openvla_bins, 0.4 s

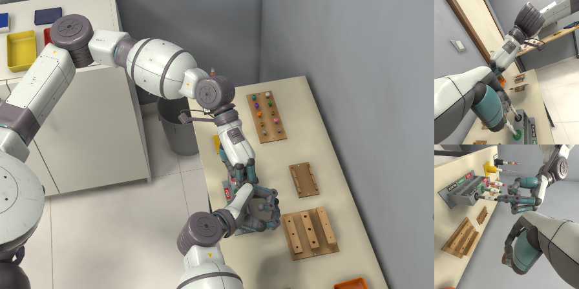R 154 165 1406, 90 25 35, 2 -84 55, 0, tips 24 49 132, 28 66 135, 9 55 85. L 61 108 1504, 13 83 55, -49 -43 76, 0, tips 29 -55 100, 25 -63 155, 8 -54 93. Base. Camera 2241, -3 -59 -81

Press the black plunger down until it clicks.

128 128 128 128 128 128 0 128 128 128 128 128 128 128 128 128 128 124 124 128 128 128 0 128 128 128 129 131 127 128 128 128 128 128 128
